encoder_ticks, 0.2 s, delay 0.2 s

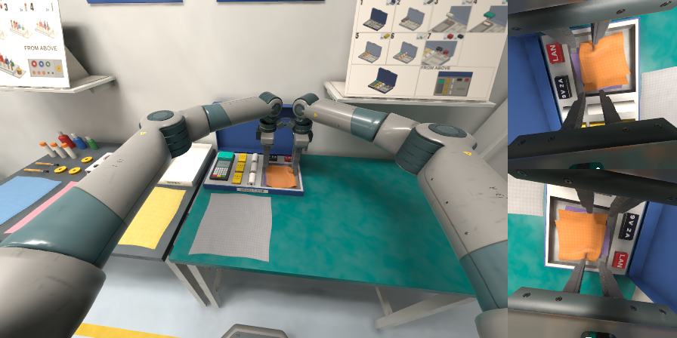R joints 91 18 -91 69 -92 88 140, 752 -106 74, 7 0 -100, 100 1 7, 34. L joints 91 8 -90 61 88 -88 -36, 751 18 74, 6 0 -100, -100 -1 -6, 34. Torso joints 591. Base. Head 6 40. Camera 143 8 545, 76 8 -65, 11 -99 0
3087,2255,1014,2827,999,3044,3636,34,3084,2140,1020,2742,3048,1047,1635,34,591,0,0,2048,2117,2504

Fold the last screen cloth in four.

3097,2302,1016,2987,992,3047,3698,42,3097,2226,1017,2970,3044,1047,1828,42,591,0,0,2048,2116,2503
